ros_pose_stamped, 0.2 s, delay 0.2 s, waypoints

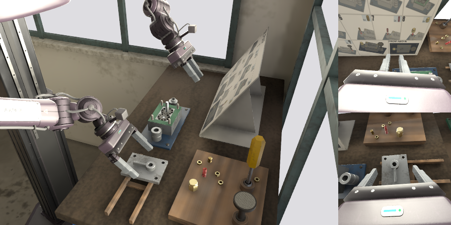R 396 36 871, 67 21 -71, 30 -95 0, 102. L 369 390 976, 65 11 -75, 17 -99 0, 24. Base. Camera 788 -380 1463, -46 66 -60, 82 58 0
right_pose: {position: {x: 0.3965, y: 0.0364, z: 0.8714}, orientation: {x: -0.913, y: -0.142, z: -0.377, w: 0.059}}
right_gripper: {position: 0.1015}
left_pose: {position: {x: 0.3691, y: 0.3904, z: 0.9760}, orientation: {x: -0.932, y: -0.080, z: -0.352, w: 0.030}}
left_gripper: {position: 0.0242}
base: {forward: 0.0000, left: 0.0000, turn_left: 0.000}

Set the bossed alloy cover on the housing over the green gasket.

right_pose: {position: {x: 0.4039, y: 0.0392, z: 0.8544}, orientation: {x: -0.913, y: -0.142, z: -0.377, w: 0.060}}
left_pose: {position: {x: 0.3695, y: 0.3910, z: 0.9754}, orientation: {x: -0.932, y: -0.079, z: -0.353, w: 0.030}}
